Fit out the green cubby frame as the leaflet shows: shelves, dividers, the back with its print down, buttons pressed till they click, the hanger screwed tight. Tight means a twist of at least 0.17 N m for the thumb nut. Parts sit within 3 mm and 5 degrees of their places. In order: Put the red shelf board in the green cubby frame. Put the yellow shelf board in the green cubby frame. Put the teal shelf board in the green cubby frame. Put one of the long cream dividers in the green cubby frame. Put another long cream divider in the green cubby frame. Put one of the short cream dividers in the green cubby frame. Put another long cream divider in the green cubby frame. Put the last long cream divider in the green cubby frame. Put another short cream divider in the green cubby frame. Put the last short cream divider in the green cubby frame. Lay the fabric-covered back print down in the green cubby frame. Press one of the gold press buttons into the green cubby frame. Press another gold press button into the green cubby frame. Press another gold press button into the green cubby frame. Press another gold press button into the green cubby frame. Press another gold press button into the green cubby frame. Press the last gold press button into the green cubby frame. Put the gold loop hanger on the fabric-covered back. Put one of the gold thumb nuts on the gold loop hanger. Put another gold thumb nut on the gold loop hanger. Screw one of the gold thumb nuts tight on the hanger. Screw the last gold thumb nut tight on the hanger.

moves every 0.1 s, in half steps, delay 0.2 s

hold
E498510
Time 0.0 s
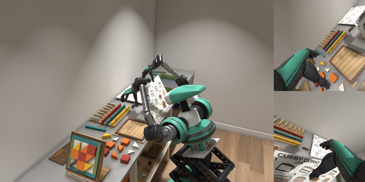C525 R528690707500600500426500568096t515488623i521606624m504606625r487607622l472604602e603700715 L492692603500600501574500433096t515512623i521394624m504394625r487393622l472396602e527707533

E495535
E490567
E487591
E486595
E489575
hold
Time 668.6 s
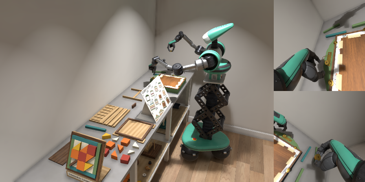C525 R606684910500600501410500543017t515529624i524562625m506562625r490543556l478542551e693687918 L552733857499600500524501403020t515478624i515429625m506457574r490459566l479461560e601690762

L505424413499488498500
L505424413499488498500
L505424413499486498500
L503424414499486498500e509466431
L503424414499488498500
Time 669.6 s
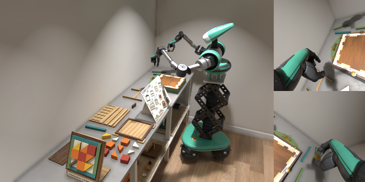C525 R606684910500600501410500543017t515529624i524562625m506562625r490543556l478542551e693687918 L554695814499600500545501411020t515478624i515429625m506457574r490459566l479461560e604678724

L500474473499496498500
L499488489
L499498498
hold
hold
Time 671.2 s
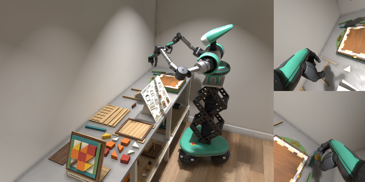C525 R595684887500600501409500542017t515529624i524562625m506562625r490543556l478542551e682687895 L544685779500600500551500414020t515478624i515429625m506457574r490459566l479461560e596674694

B500555501
B500550501
B500542502
B500533501
B500522501
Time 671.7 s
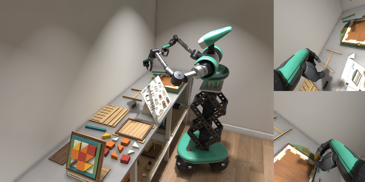C525 R581684860500600501409500542017t515529624i524562625m506562625r490543556l478542551e669687870 L531685752501600500551500414020t515478624i515429625m506457574r490459566l479461560e584674668

B500511500
hold
hold
hold
hold
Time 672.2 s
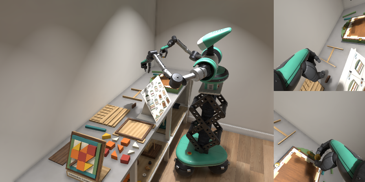C525 R577684851500600501409500542017t515529624i524562625m506562625r490543556l478542551e664687860 L527685742501600500551500414020t515478624i515429625m506457574r490459566l479461560e580674659

hold
R495510504500496500500
R492524515500492500500
R486546527500484500500
R479562534500476500500
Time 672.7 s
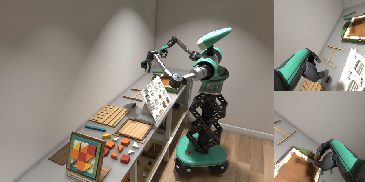C525 R577684851500600501409499541017t515529624i524562625m506562625r490543556l478542551e665687860 L527685743500600500551500414020t515478624i515429625m506457574r490459566l479461560e580674659

R471578542498472501500
R469584546498470501500
R469588546501468502500
R469588546501468502500
R467588547501468502500
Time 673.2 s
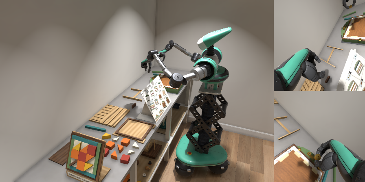C525 R571701860500600500402500522017t515529624i524562625m506562625r490543556l478542551e669692860 L528685743500600500551500414020t515478624i515429625m506457574r490459566l479461560e580674659

R467588547498470501500
R467586547499470503500
R469586546501468502500
R469584543501468502500
R472582540501470502500
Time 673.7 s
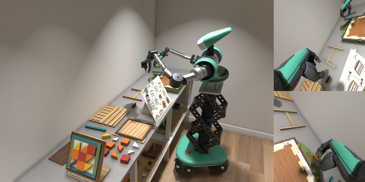C525 R563723872500600499400500494017t515529624i524562625m506562625r490543556l478542551e665697857 L528685743500600500551500414020t515478624i515429625m506457574r490459566l479461560e580674659

R480572527501480502500
R487562515
R494544507
R499526503
R500510500
